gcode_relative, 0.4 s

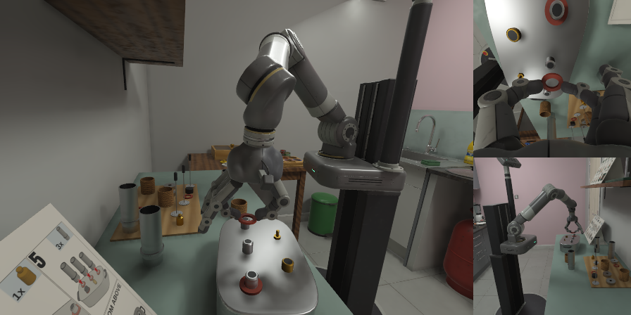R 424 452 174, 6 -14 -99, 99 12 5, 31, tips 0 -28 158, 30 95 176, 0 26 160, -30 94 176. Base. Camera 446 896 419, 2 -97 -24, -100 -3 4

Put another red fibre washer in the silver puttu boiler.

G91 G1 X-3.0 Y7.3 Z-2.0 A0.3 B0.0 C-1.4 S15.9
M100 (thumb) 0.0 -1.4 0.6
M100 (index) 0.0 1.1 -1.1
M100 (middle) 0.0 3.5 1.6
M100 (ring) 0.0 2.0 -0.5
